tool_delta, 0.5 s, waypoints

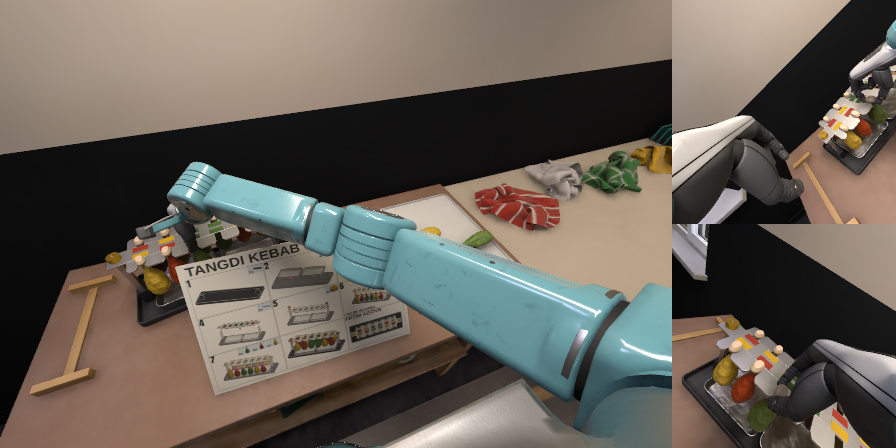R -320 448 379, -17 98 -11, -62 -2 78, 7, tips 15 32 124, 15 63 125, 7 45 63. L -501 296 214, 0 100 0, 34 0 -94, 20, tips 15 -22 124, 15 -71 126, 6 -43 74. Base. Head -20 46. Camera 629, 0 71 70, 100 0 0

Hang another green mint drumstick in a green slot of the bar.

R497511500499501500493t501507498i501493498m500500500 L500500500500500500501t500500500i500500500m500500500 E501500
